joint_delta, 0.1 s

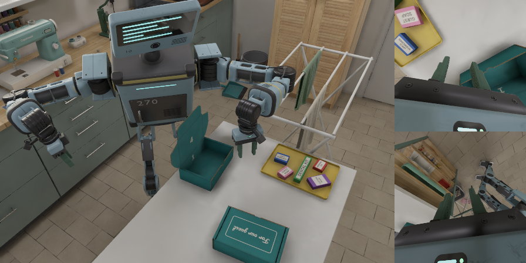R joints 92 79 -53 118 -75 96 110, 397 -367 152, -1 24 -97, -94 -33 -7, 38. L joints 117 64 -86 114 -90 95 55, 459 326 120, 4 4 -100, 8 -100 -3, 46. Torso joints 418. Base. Camera 1296 24 998, -75 9 -66, 16 99 -4

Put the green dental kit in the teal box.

R497500498500498497498500 L477556506431492487225500
